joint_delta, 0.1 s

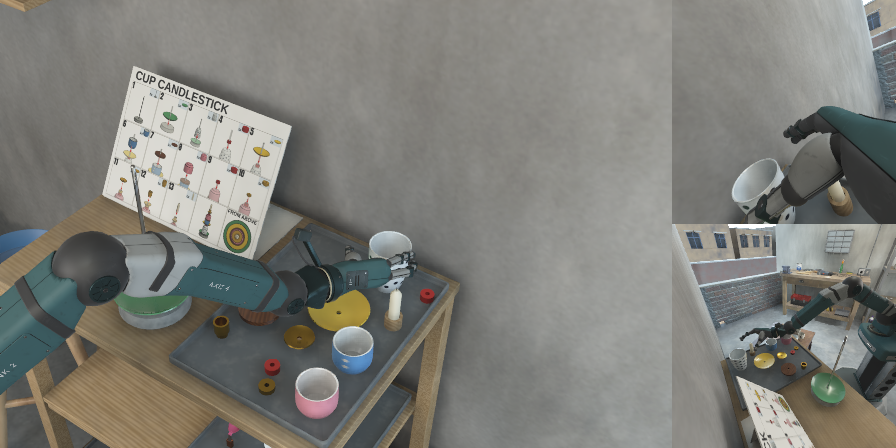R joints -12 53 78 -27 72, 851 201 144, 60 71 -37, 78 -62 9, 96, tips 15 -12 123, 21 104 125, 4 106 125. Torso joints 501. Base. Camera 332 -766 1121, 31 70 -64, 92 -38 3

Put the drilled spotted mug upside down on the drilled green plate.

R481589360523567500t500500500i500502500m500501501
